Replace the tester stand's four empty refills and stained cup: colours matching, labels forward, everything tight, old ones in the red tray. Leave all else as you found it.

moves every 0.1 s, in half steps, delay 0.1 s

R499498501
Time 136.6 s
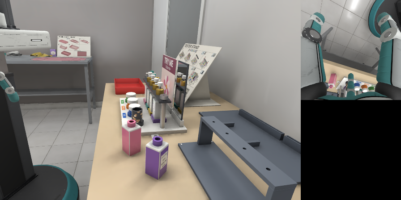C520 R405536334500600500531500595158t500410647i585472647m553573647r447573647l415472647e366401395

B503499502
B510495507
B519490513
B529486519
B537482525
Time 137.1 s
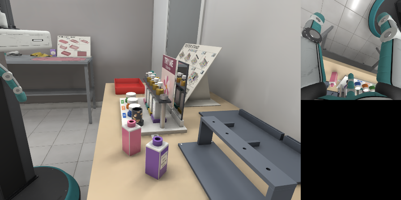C520 R412536332500600500528500596158t500410647i585472647m553573647r447573647l415472647e371401393

B543479529
B547478532
B549477533
B548477533
B546478532
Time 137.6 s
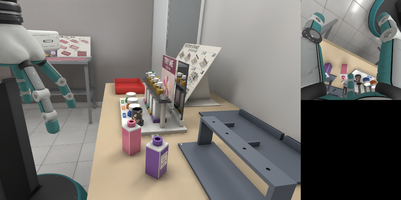C520 R442536325500600500518500598158t500410647i585472647m553573647r447573647l415472647e396402381

B542481529
B535484524
B527487519
B518491513
B508496506
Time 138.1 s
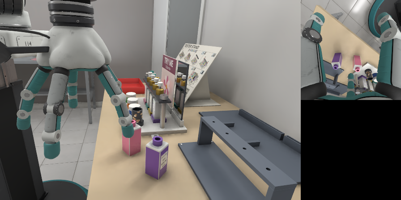C520 R471536322499600500508500600158t500410647i585472647m553573647r447573647l415472647e419401373

hold
hold
hold
hold
hold
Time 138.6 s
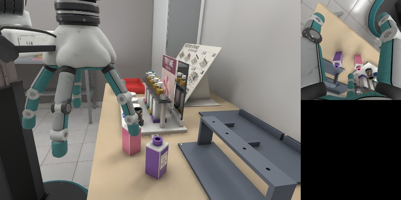C520 R473536322500600500507500600158t500410647i585472647m553573647r447573647l415472647e421401372

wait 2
Ri501500500l499500500
Ri507498497l493498497
Ri514496493l486496493
Ri523493485l477493485
Ri519494487l481494487
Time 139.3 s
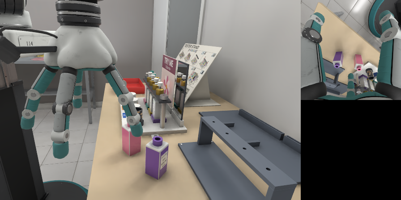C520 R473536322500600500507500600158t500410647i591470644m553573647r447573647l409470644e421402372

Ri513495490l487495490
Ri508497494l492497494
hold
hold
R506494515500510500500t500503500m498498500r502498500
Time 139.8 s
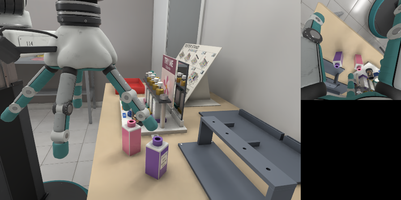C520 R473536322500600500507500600158t500410647i613463629m553573647r447573647l387463629e421402372

R516492532500524500500t500506500m496495500r504495500
R525490550500534500500t500509500m495493500r505493500
R533488559500542500500t500510500m494492500r506492500
R539488570500550500500t500510500m494491500r506491500
R544492576500556500500t500507500m494491500r506491500
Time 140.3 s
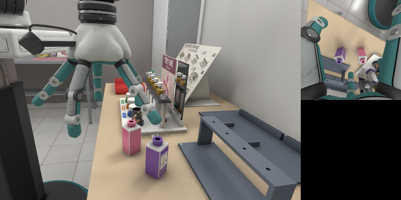C520 R479534332499600500531500595145t500419647i611464631m547565647r453565647l389464631e422400377

R549496580499556498500t500505500m494491500r506491500
R552498581501556497500t500505500m494491500r506491500
R549502580502556499500t500506500m494491500r506491500
R549506580502556499500t500507500m494492500r506492500
R547508581502554499500t500508500m497497500r503497500
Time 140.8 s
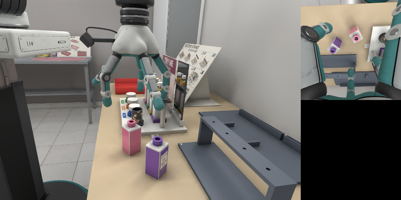C520 R491534351500600500571500570120t500429647i611464631m539554647r461554647l389464631e427400386

R540512581502552499500t500508500m497497500r503497500
R533514571500544500500t500501500m499500500r501500500
R526512559499536498500t500507500i500500499m493491499r507491499l500500499
R517512543501528497500t500498500i502500498m500499500r500499500l498500498
R509508529502518499500t500502500
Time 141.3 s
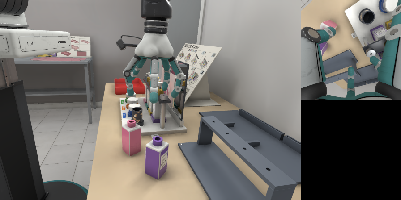C520 R503537374500600499596501527103t500438647i611464631m534547647r466547647l389464631e434402394

R505504513502508499500t500503499i503499497m501501500r499501500l497499497
Rt500503500i504498496m501502500r499502500l496498496
hold
R497498499
hold
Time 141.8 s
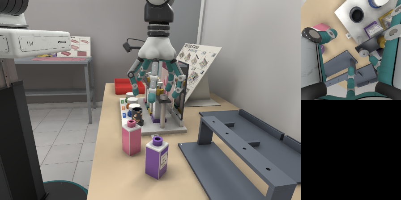C520 R505539378500600500598500519099t500442647i611464631m533546647r467546647l389464631e436403395

Ri501500499l499500499
R497498499l499500499
hold
R496496497
Ri502499498
R497498499
hold
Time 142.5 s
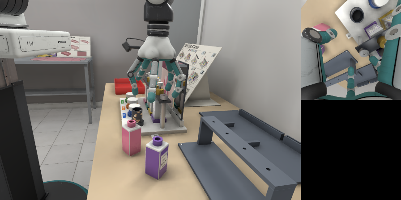C520 R505538378500600500598500519100t500442647i611464631m534547647r466547647l389464631e435403395

R500510500500502500500i501500499
R502530499
R493534499
R472518499
R458502491m500499500
